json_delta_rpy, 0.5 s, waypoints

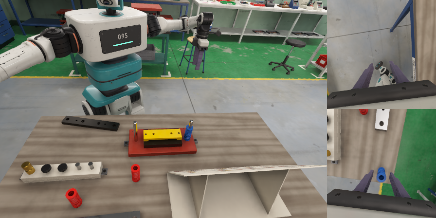R 442 -669 57, 0 0 -100, 81 -59 0, 60. L 270 420 177, 0 0 -100, 81 -59 0, 60. Base. Camera 826 -398 643, -53 54 -66, 67 74 7

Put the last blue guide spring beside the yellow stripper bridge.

{"right": {"position": {"x": 0.1, "y": 0.2, "z": 0.4}, "rotation": {"roll": -0.1, "pitch": 0.3, "yaw": 0.0}, "grip": 0.17}, "left": {"position": {"x": 0.9, "y": 0.1, "z": -0.1}}, "base": {"forward": -0.2, "left": -0.1, "turn_left": 0.0}}
